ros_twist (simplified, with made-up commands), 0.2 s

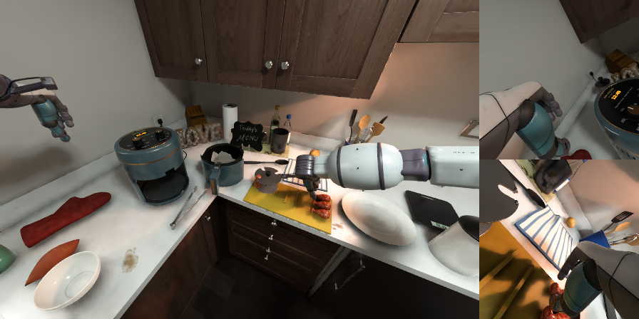R 684 -369 954, -18 -37 -91, 90 -44 0, 20, tips 22 29 153, 22 86 155, 9 54 92. L 599 549 1330, 21 13 -97, -82 -51 -25, 49, tips 22 -23 153, 30 -93 154, 6 -93 154. Base. Head 0 36. Camera 138 0 1547, 81 0 -59, 0 -100 0

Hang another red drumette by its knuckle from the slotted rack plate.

right_twist: {linear: {x: 0.003, y: -0.002, z: -0.047}, angular: {x: -0.15, y: 0.08, z: 0.06}}
right_gripper: {position: 0.020}
right_thumb: {thumb_x: 0.000, thumb_y: 0.000, thumb_z: 0.000}
right_index: {index_x: 0.000, index_y: 0.000, index_z: 0.000}
right_middle: {middle_x: 0.000, middle_y: 0.000, middle_z: 0.000}
left_twist: {linear: {x: 0.000, y: 0.000, z: 0.000}, angular: {x: 0.00, y: 0.00, z: 0.00}}
left_gripper: {position: 0.049}
left_thumb: {thumb_x: 0.000, thumb_y: 0.000, thumb_z: 0.000}
left_index: {index_x: 0.000, index_y: 0.000, index_z: 0.000}
left_middle: {middle_x: 0.000, middle_y: 0.000, middle_z: 0.000}
cmd_vel: {linear: {x: 0.000, y: 0.000}, angular: {z: 0.00}}
head: {pan: 0.00, tilt: 0.00}
